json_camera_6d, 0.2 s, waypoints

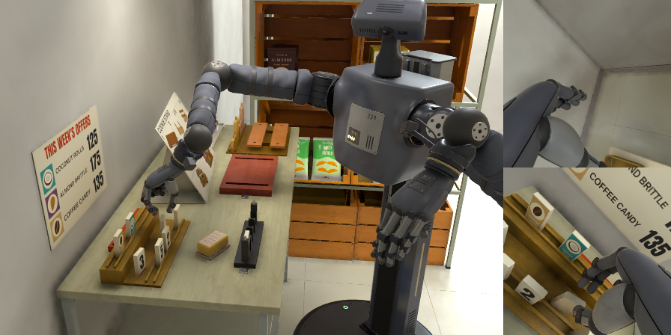R -240 112 1348, 0 91 41, -100 3 -7, 23, tips 15 28 124, 24 66 125, 6 66 125, -10 40 66, -21 39 60. L 263 132 882, 0 91 41, 83 -23 50, 96, tips 15 12 123, 21 -106 124, 4 -106 125, -13 -107 122, -28 -104 102. Camera 752, 0 -91 -41
{"right": {"position": [-0.240, 0.112, 1.348], "rotation": [0.072, 0.414, -0.907, -0.997, 0.030, -0.066], "gripper": 0.023, "thumb": [0.015, 0.028, 0.124], "index": [0.024, 0.066, 0.125], "middle": [0.006, 0.066, 0.125], "ring": [-0.010, 0.040, 0.066], "little": [-0.021, 0.039, 0.060]}, "left": {"position": [0.263, 0.132, 0.882], "rotation": [-0.552, -0.344, 0.759, 0.834, -0.230, 0.502], "gripper": 0.096, "thumb": [0.015, 0.012, 0.123], "index": [0.021, -0.106, 0.124], "middle": [0.004, -0.106, 0.125], "ring": [-0.013, -0.107, 0.122], "little": [-0.028, -0.104, 0.102]}}

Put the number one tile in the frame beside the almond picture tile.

{"right": {"position": [-0.240, 0.128, 1.355], "rotation": [0.072, 0.415, -0.907, -0.997, 0.031, -0.065], "gripper": 0.023, "thumb": [0.015, 0.029, 0.124], "index": [0.024, 0.066, 0.125], "middle": [0.006, 0.066, 0.125], "ring": [-0.010, 0.040, 0.066], "little": [-0.021, 0.039, 0.060]}, "left": {"position": [0.263, 0.132, 0.881], "rotation": [-0.553, -0.344, 0.759, 0.833, -0.230, 0.503], "gripper": 0.096, "thumb": [0.015, 0.012, 0.123], "index": [0.021, -0.106, 0.124], "middle": [0.004, -0.106, 0.125], "ring": [-0.013, -0.107, 0.122], "little": [-0.028, -0.104, 0.102]}}
